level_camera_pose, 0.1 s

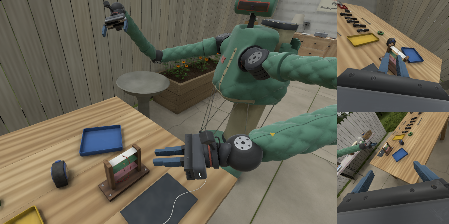R -275 175 999, 10 41 -91, -96 28 2, 110. L 1 357 314, -95 29 12, 10 -9 99, 20. Camera 534, 4 55 83, 100 -7 0
R431544500510541409404528502110 L500589329405529512510491599020

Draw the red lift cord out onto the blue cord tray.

L496593329408535519519495598020
